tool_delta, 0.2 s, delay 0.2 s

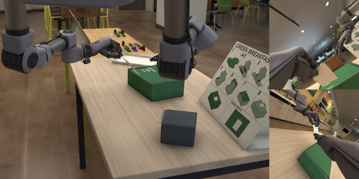R 150 404 1269, -17 98 13, -70 -21 68, 29, tips 56 104 74, 30 143 97, 5 154 102, -20 144 98, -44 120 88. L -65 358 1386, 73 57 38, -51 82 -26, 0, tips 15 -40 124, 21 -51 126, 5 -52 124, -12 -43 56, -28 -40 51. Base. Camera 1345, 0 35 94, 100 -1 0

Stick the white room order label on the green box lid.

R480495505500498506499t500500500i500500500m500499501r500501499l500502497 L529456570499505502500t501493498i499506498m500502499r500500500l500500500 B500500500
